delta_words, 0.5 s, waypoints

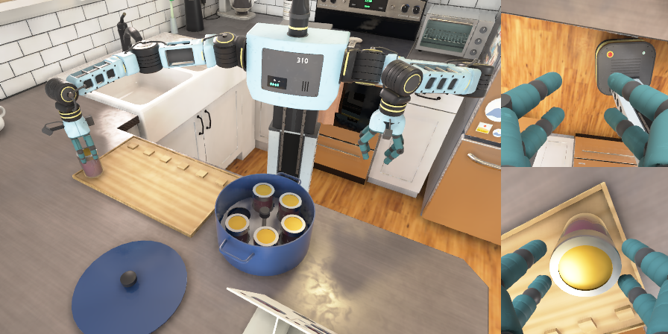R -548 651 866, 0 100 0, -57 0 82, 63, tips 18 -40 131, 19 40 131, -19 40 131, -19 -40 131. L 353 534 708, 0 100 0, -94 0 35, 38, tips 18 27 131, 19 -27 131, -19 -27 131, -19 27 131. Base. Camera 754, 0 64 77, 100 -1 0

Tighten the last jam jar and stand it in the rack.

R right 0 ccw 27 close 16t500509500i500492500m500492500r500508500 L right 0 close 1t500500500i500499500m500500500r500500500 B500500500
